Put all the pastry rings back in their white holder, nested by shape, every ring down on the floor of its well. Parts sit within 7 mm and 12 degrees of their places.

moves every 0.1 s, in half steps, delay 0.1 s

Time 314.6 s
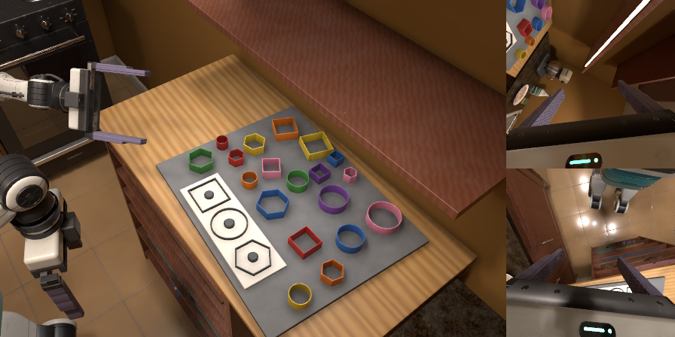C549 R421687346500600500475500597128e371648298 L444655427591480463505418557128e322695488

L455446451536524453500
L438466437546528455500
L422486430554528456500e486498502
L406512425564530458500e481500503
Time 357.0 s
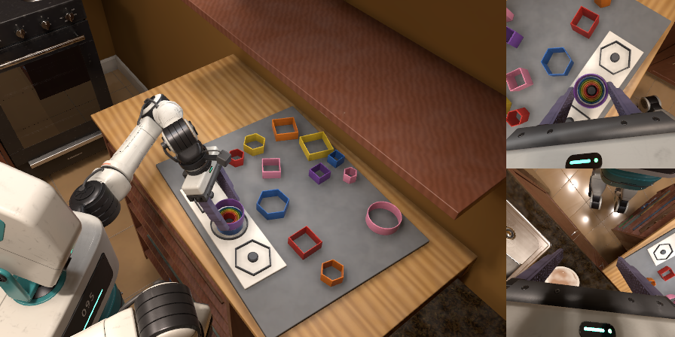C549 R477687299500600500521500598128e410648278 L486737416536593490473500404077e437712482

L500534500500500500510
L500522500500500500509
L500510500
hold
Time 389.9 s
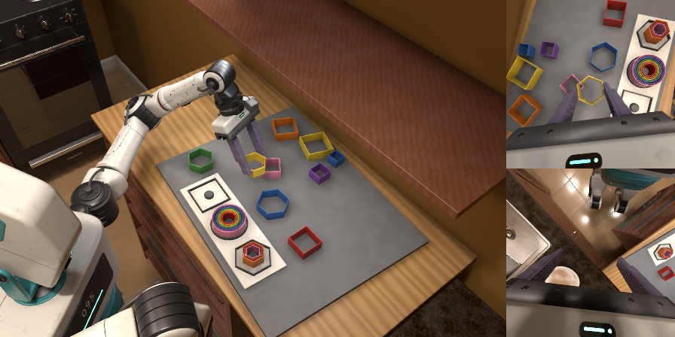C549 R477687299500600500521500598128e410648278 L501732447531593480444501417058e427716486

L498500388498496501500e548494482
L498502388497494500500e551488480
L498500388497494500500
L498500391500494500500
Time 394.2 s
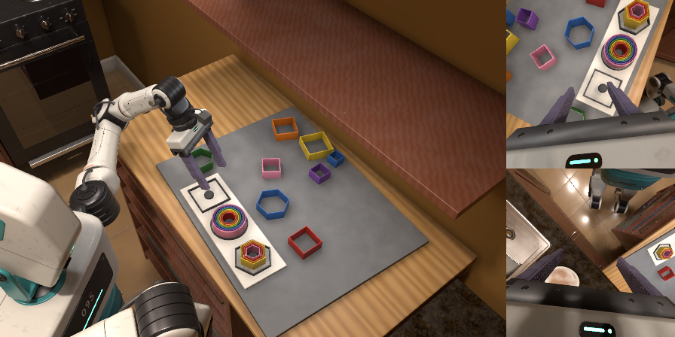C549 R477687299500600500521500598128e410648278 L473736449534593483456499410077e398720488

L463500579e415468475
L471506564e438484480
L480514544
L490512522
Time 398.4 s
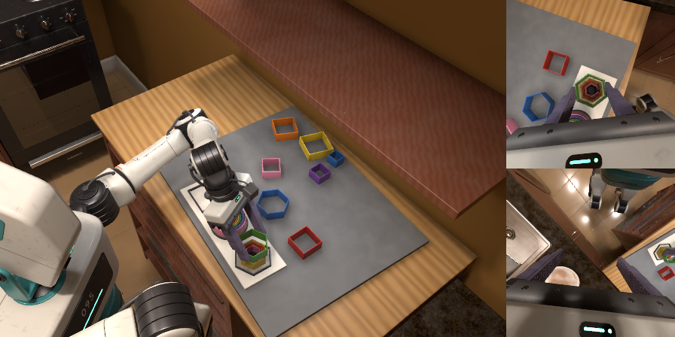C549 R477687299500600500521500598128e410648278 L500734391533593483452500412067e462710465

L500500500
hold
L500504500
L500512500
L500522500
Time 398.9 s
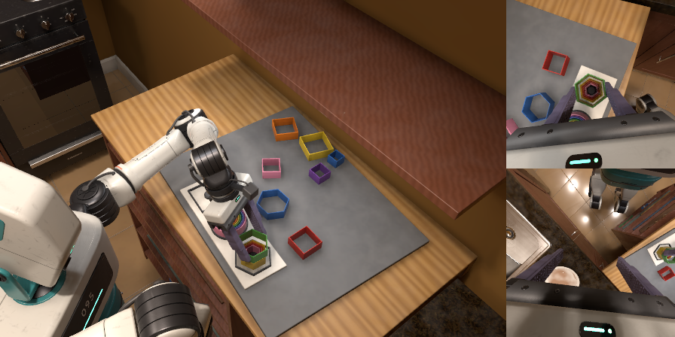C549 R477687299500600500521500598128e410648278 L500735391533593482452500412067e462710466

L500528500
L500530500500502500500
L500534500
L501528502500500500509
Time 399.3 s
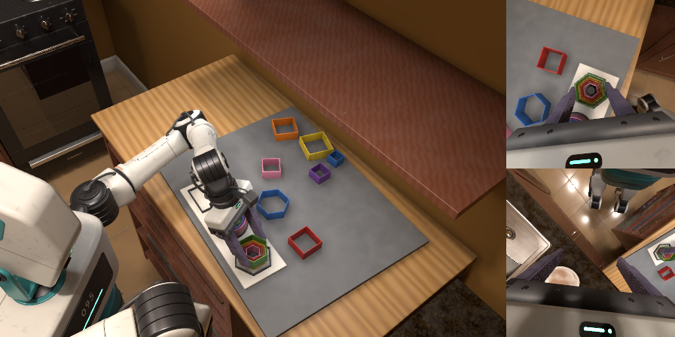C549 R477687299500600500521500598128e410648278 L500742391533593482451500413067e461713467

L498516501
L500506500
hold
L500500500
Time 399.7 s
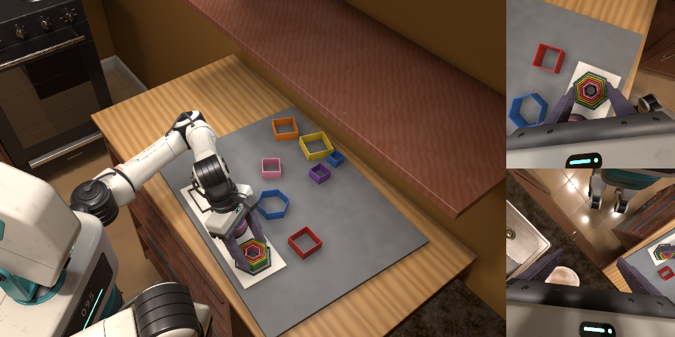C549 R477687299500600500521500598128e410648278 L500744391533593482452500412076e460714468

hold
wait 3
L500472500
L501450504500500500510
L506462519500506500500
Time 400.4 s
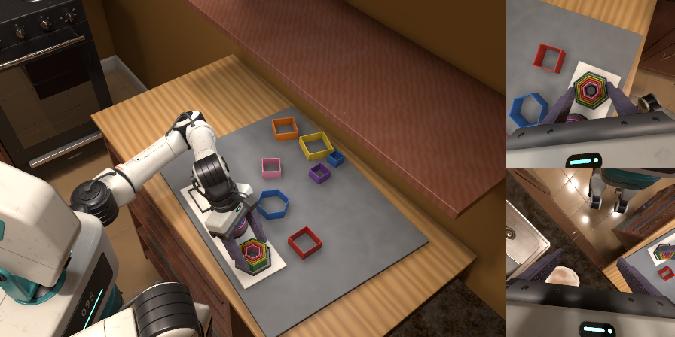C549 R477687299500600500521500598128e410648278 L500740391533593482452500412076e461712467

L513486539500512500500
L521498564500518500500
L527500580500524500500
L529500589500526500500
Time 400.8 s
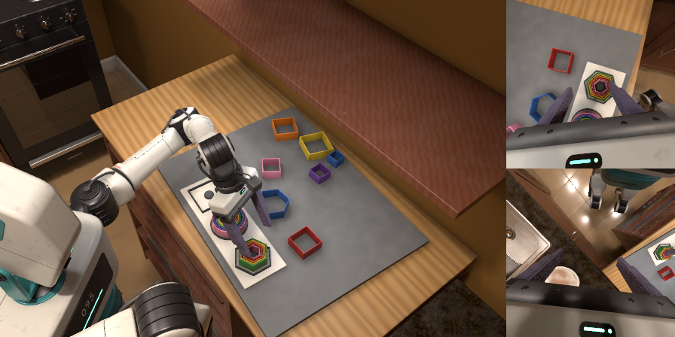C549 R477687299500600500521500598128e410648278 L503736399531593479444500417086e456713472

L530500590500526500500
L529500586500524500500
L528502582502524499500
L522508565502520499500
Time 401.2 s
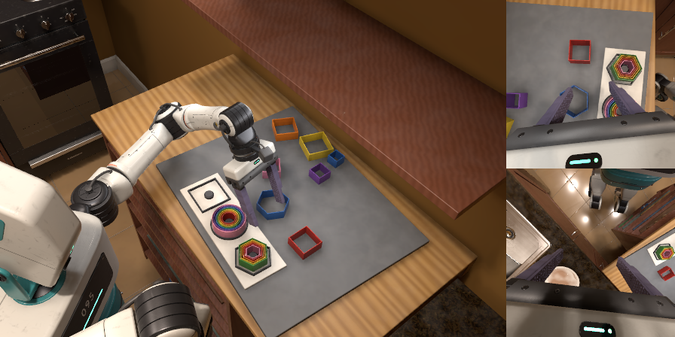C549 R477687299500600500521500598128e410648278 L510736421525593472428499431086e444716479

L515514545502512499500
L507510523502506499500
hold
L500500500
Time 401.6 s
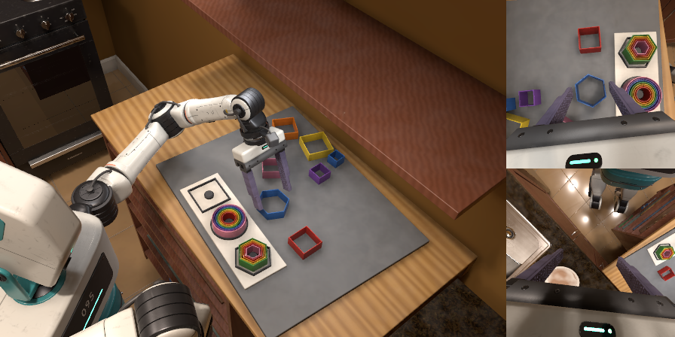C549 R477687299500600500521500598128e410648278 L513738430523593470422500438086e442716481

hold
hold
hold
L502526499
L502550499500498500487
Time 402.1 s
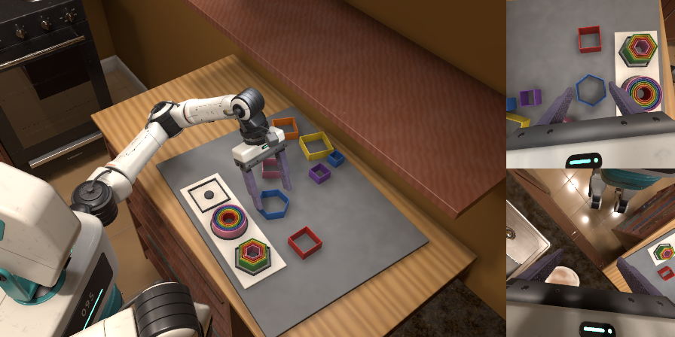C549 R477687299500600500521500598128e410648278 L513738430524593471422500437086e442716481

L501540502
L501516502
hold
hold
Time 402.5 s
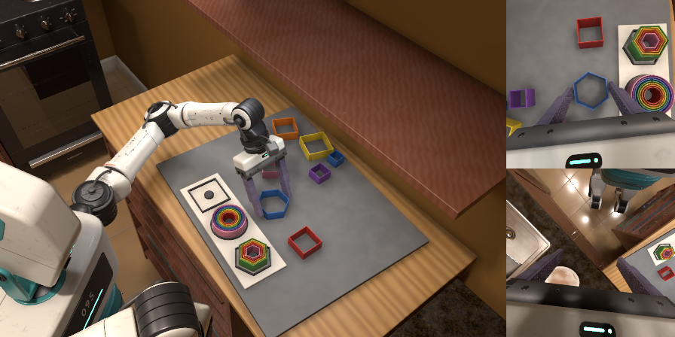C549 R477687299500600500521500598128e410648278 L513746430524593471423500437075e439717482

hold
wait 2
L499476498
L497450497
L495438485500496500500
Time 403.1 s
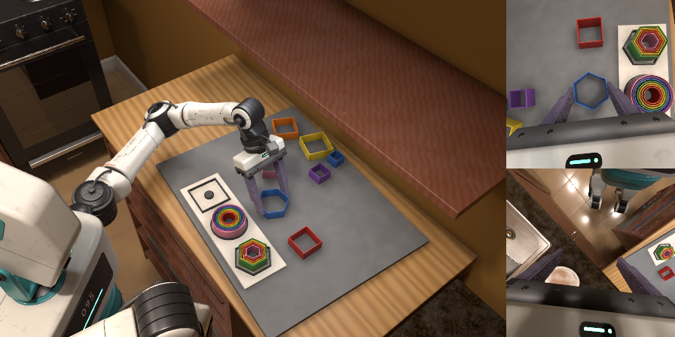C549 R477687299500600500521500598128e410648278 L513744430524593471423500437075e440717482

L490442469501490502500
L483466443501484502500e530486482
L475490422500478500500e522488486
L470498410500474500500
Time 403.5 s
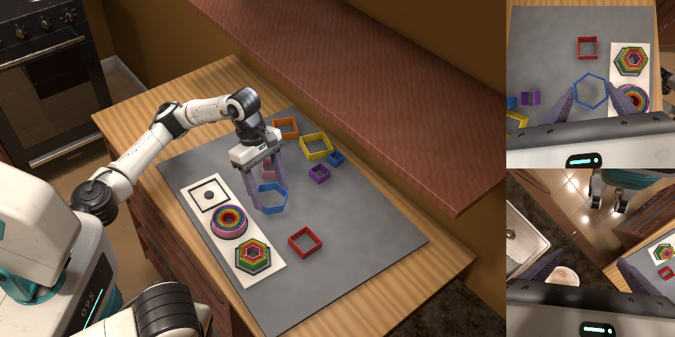C549 R477687299500600500521500598128e410648278 L510733420526593474429500430075e448714477

L469500405500474500500
L470500407498474501500
L471500414498476501500
L475504432498480501500
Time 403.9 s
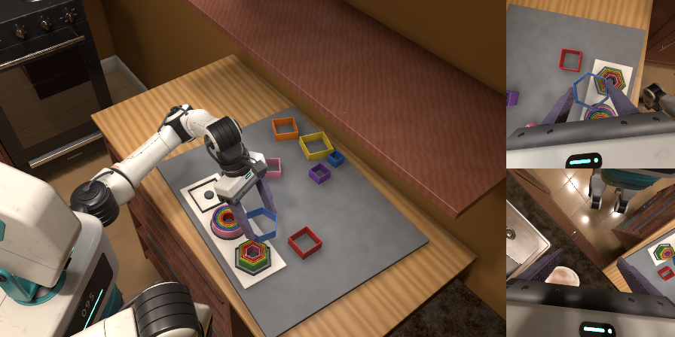C549 R477687299500600500521500598128e410648279 L504732402530593479442501418075e456712471

L482508452497486500500
L492506475
L499502493500498500500
L500500500
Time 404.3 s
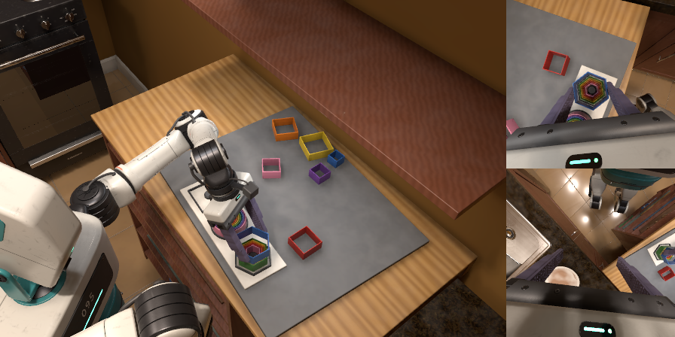C549 R477687299500600500521500598128e410648278 L500734391533593482452500412075e463710465

hold
hold
L500508500498500501500
L500518500
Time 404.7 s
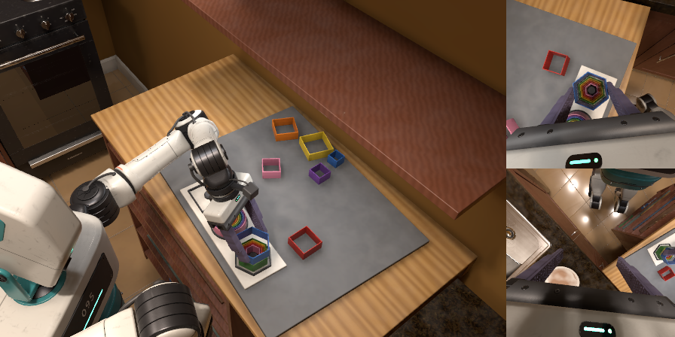C549 R477687299500600500521500598128e410648278 L500734391533593482452500412075e463711465

L500524500498500501500
L500528500
L500534500
L500534500500500500509
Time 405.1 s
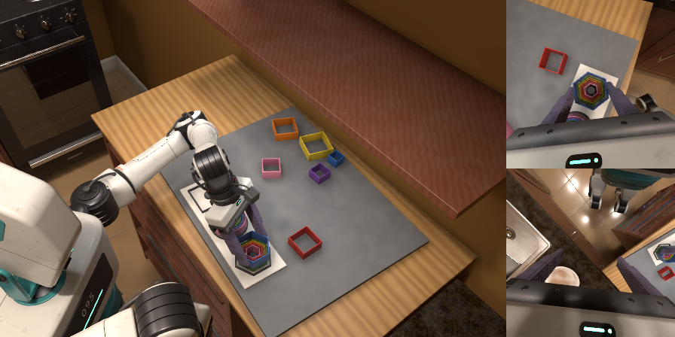C549 R477687299500600500521500598128e410648278 L500740391532593482452499412075e461714467

L500524500
L500510500
hold
hold
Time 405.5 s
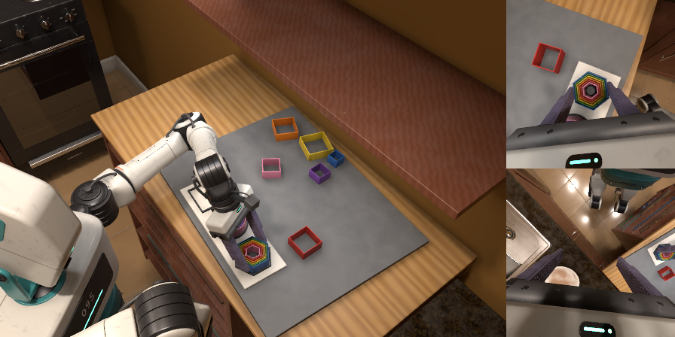C549 R477687299500600500521500598128e410648278 L500744391532593482452499412084e460715468

hold
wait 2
L500474500
L503450503e508476491
L510460521500496500500
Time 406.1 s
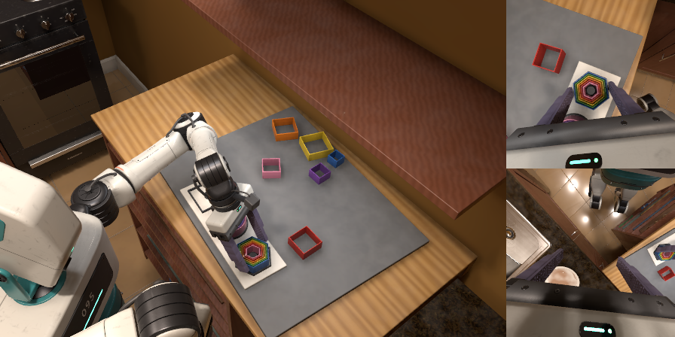C549 R477687299500600500521500598128e410648278 L500742391532593482452499412084e461714467

L520482541500490497500
L532496565499484496500
L539500582500480494500
L543500590500476494500
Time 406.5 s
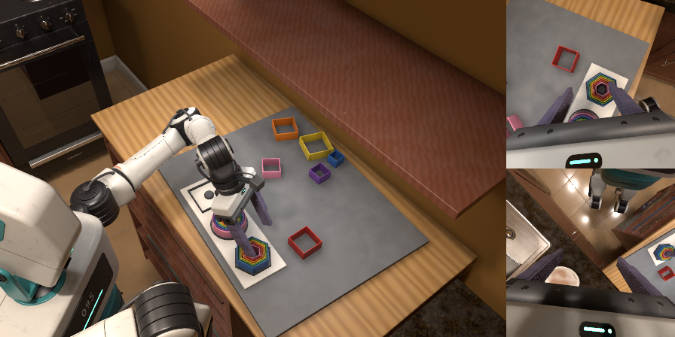C549 R477687299500600500521500598128e410648278 L506736402535592484460499408084e455713472

L546500593500476494500
L545500596500476494500
L544500594500476494500
L546498593500476494500
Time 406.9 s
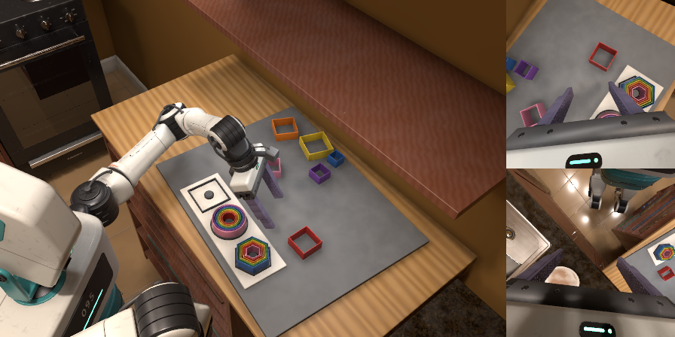C549 R477687299500600500521500598128e410648278 L516736423541591491478500403084e446715478

L546500593500476494500
L544500594500476494500
L544500594502478493500
L546500593502478493500
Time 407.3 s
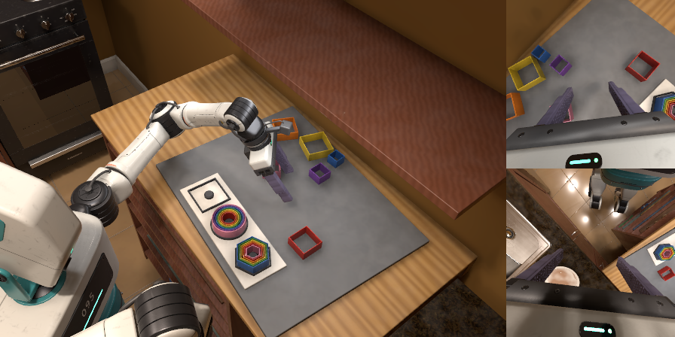C549 R477687299500600500521500598128e410648278 L526736444545589498496501400084e442716480

L544500594500476494500
L546498593500476494500
L544498591500476494500e502492496
L543500587502476493500e507494496
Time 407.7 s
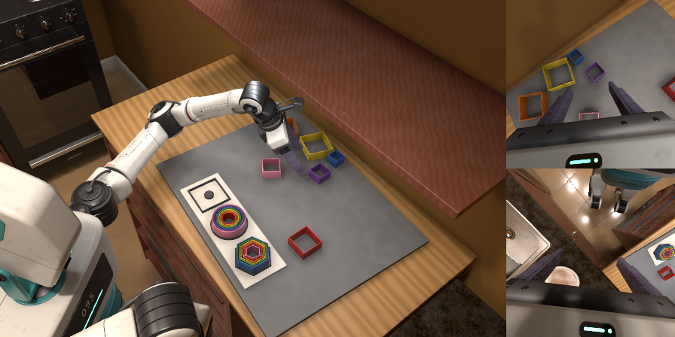C549 R477687299500600500521500598128e410648278 L534736462548588506511501401084e442716480

L541500584502478493500
L532508565502484496500
L524512546502488496500
L512508524
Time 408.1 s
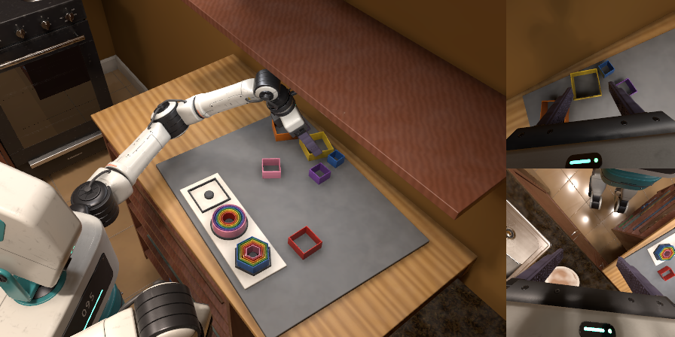C549 R477687299500600500521500598128e410648278 L543737480549586514526500404084e445715479

hold
hold
hold
L502528499
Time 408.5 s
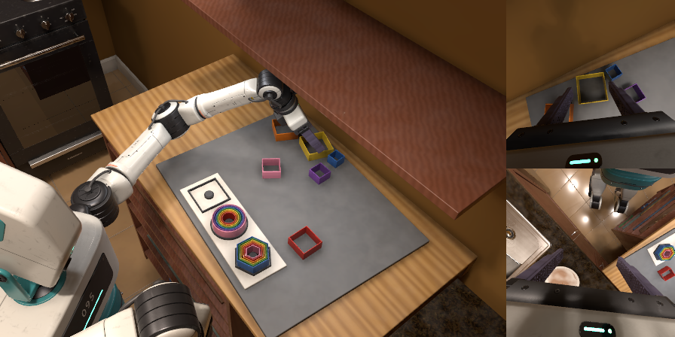C549 R477687299500600500521500598128e410648278 L545738483550585515529500404084e445716479

L502550496500500500489
L502540499
L500514500
L500502500
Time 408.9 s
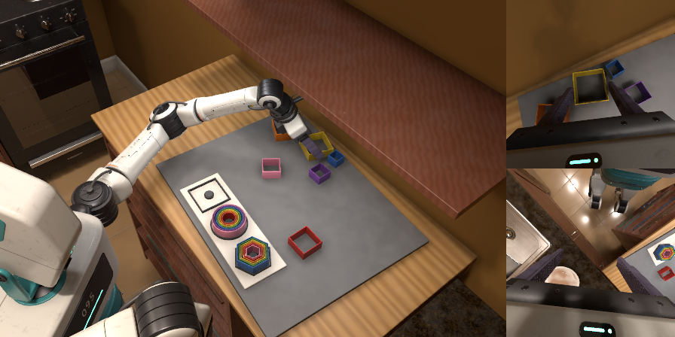C549 R477687299500600500521500598128e410648278 L545745483550585516529501404084e442717480

hold
hold
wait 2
L500476497
L499452496
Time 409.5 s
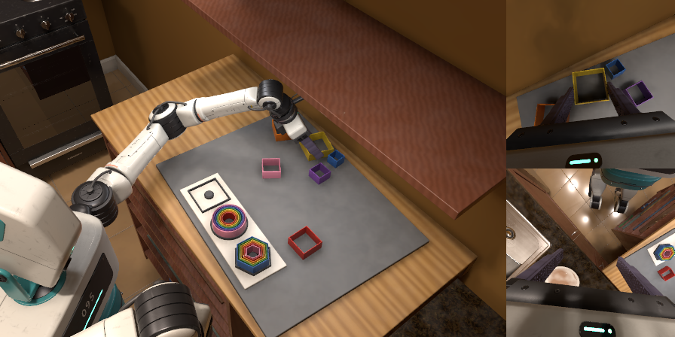C549 R477687299500600500521500598128e410648278 L545745483550585516529500404075e442717480

L493440485
L487442469
L474464443
L465488419
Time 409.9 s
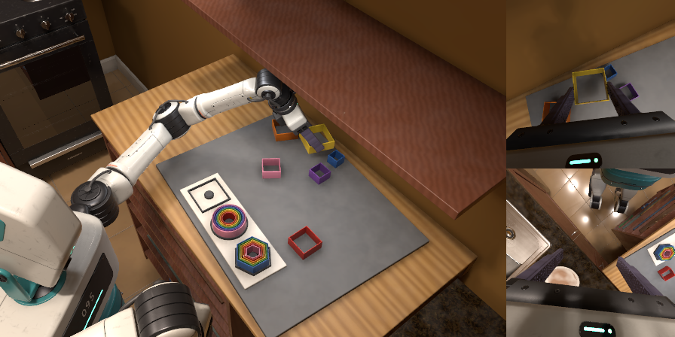C549 R477687299500600500521500598128e410648278 L543734479550585515529500404075e446715478

L460500408
L458502402
L458502399
L458502399498500501500e513490491
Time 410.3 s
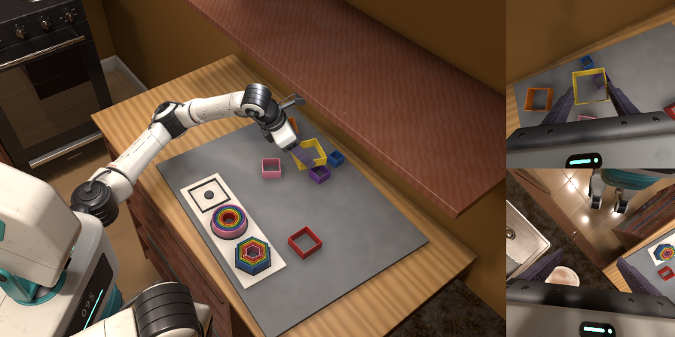C549 R477687299500600500521500598128e410648279 L534732457551585516529501404075e446715478

L459502403e521490487
L460506410
L470532428
L478554450
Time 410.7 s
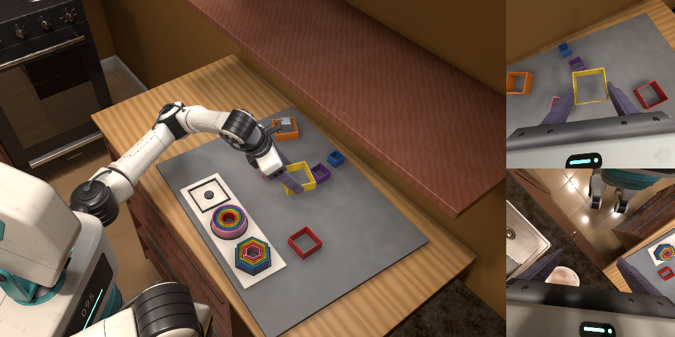C549 R477687298500600500521500598128e410648278 L525733436551585516529500404075e450715476

L488542474
hold
hold
hold
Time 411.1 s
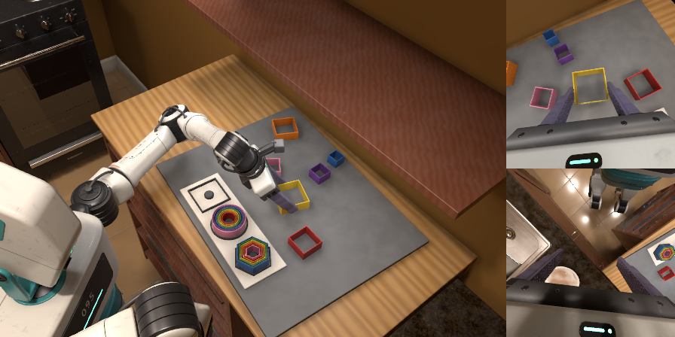C549 R477687299500600500521500598128e410648278 L523740432550585516529500404075e450716476

L500518500498500501500
L500534500498500501509
L500528500
L500512500
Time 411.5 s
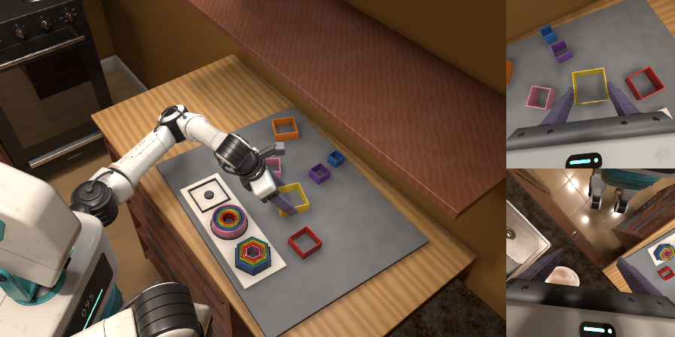C549 R477687299500600500521500598128e410648278 L523744432549586515529500404075e448717477

hold
hold
hold
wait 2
L500474500
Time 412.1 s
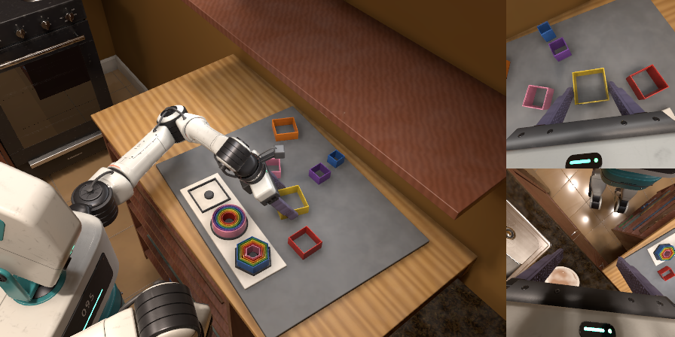C549 R477687299500600500521500598128e410648278 L523745432550586515529500404084e448717477

L503450503500498500460
L514454517500496500500
L530472532500492500500
L549486550500486500500
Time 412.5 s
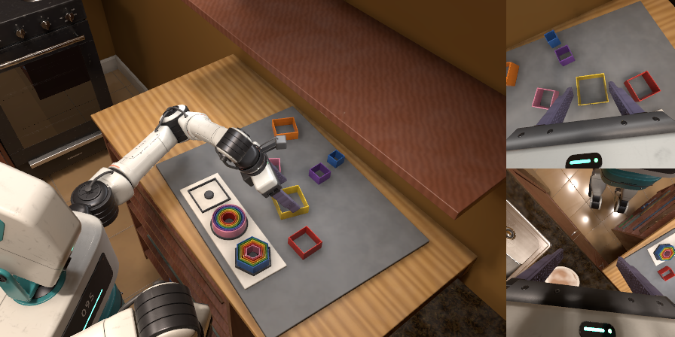C549 R477687298500600500521500598128e410648278 L525737434549586516531500405084e451715475

L560496564502480499500
L566500570502478499500
L570500575502478499500
L572500575502478499500
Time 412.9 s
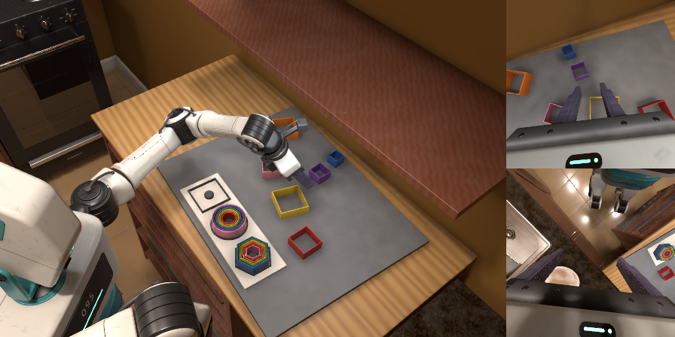C549 R477687299500600500521500598128e410648278 L538736448546586523545500411044e456715471

L571500573502480499500e524488476
L568500570503480497500
L563500567502480496500
L550508552502484496500
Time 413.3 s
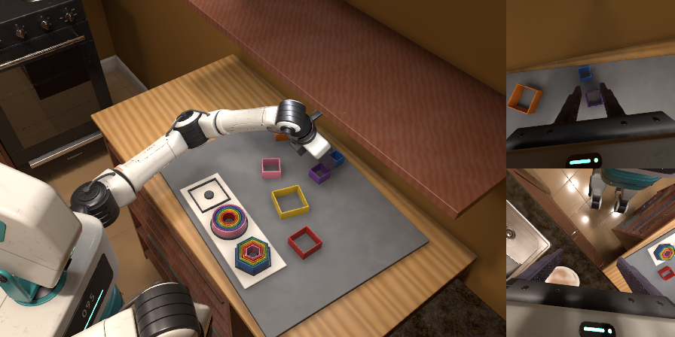C549 R477687299500600500521500598128e410649279 L552736462542586529557500418044e461713467

L535512538503490497500
L518508521502494499500
L507502508
hold
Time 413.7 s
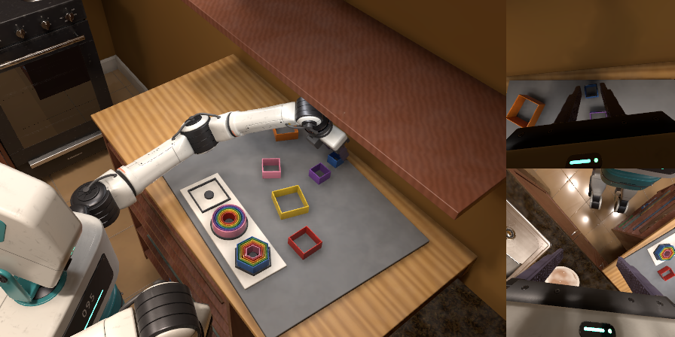C549 R477687299500600500521500598128e410649279 L560738471539586533564500423044e466712461

hold
L500528500
L500552500500502500487
L500540500
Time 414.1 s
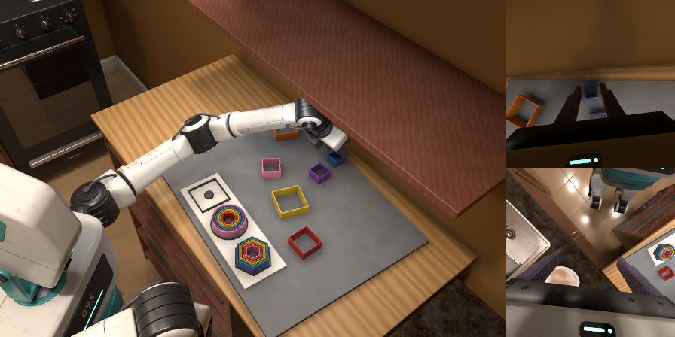C549 R477687298500600500521500598128e410649279 L560740471540585533564500423044e465713462

L500514500
hold
L500500500
hold
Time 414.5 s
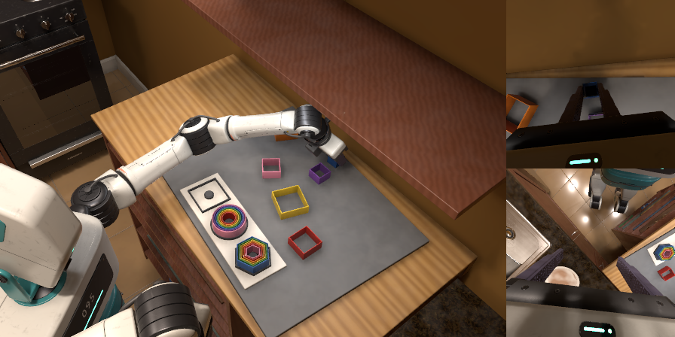C549 R477687299500600500521500598128e410649279 L560745471540585533563500423033e464715464

hold
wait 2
L500476500
L499452498
L490440495500504500500
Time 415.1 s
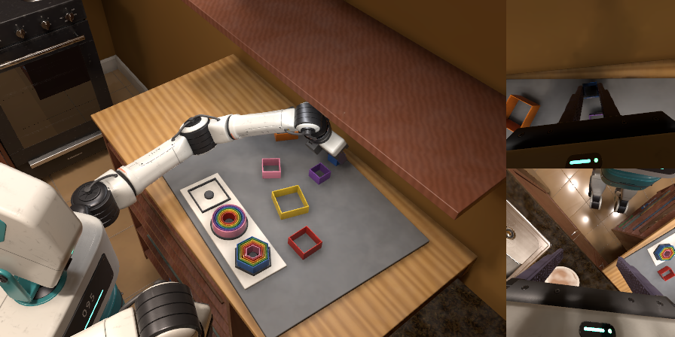C549 R477687299500600500521500598128e410649279 L560742471540585533564500423033e465714463

L478442493500512500500
L460464487500522500500
L445488479500530500500
L435500477500536500500
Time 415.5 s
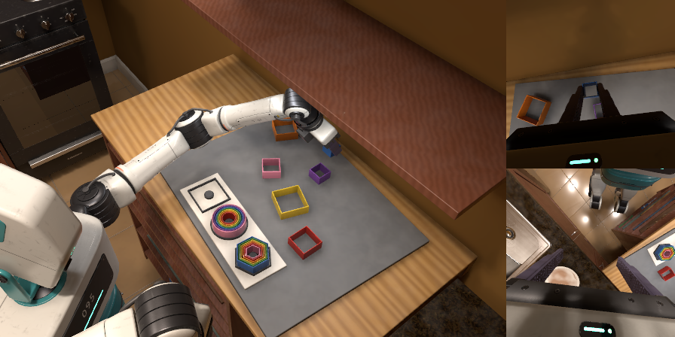C549 R477687299500600500521500598128e410649279 L553732468544585528553500416033e462711466

L432502477500538500500
L431502475498538501500
L431502472498540501500
L431502472500540503500
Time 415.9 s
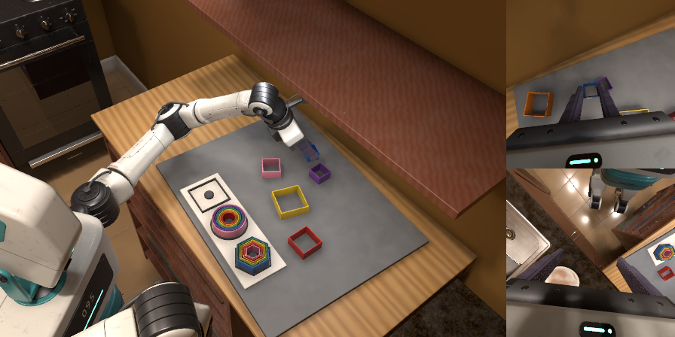C549 R477687299500600500521500598128e410649279 L536732462552585513524500403033e444715480

L430502473500538503500
L431502472498538501500
L432502474498540501500
L431502475498540501500
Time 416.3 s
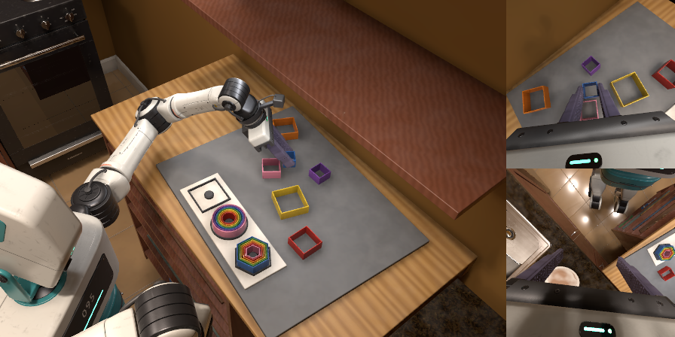C549 R477687299500600500521500598128e410649279 L521732457553585498494501400033e429716485

L430500473498538501500
L430500473498538501500
L432500474498540501500
L431500475498540501500
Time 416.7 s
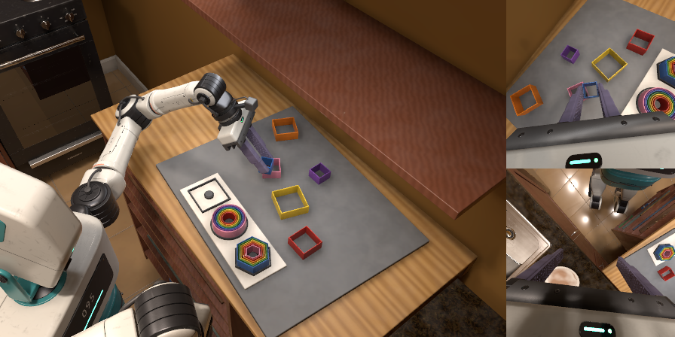C549 R477687299500600500521500598128e410649279 L506732451550585482465501406033e416717488

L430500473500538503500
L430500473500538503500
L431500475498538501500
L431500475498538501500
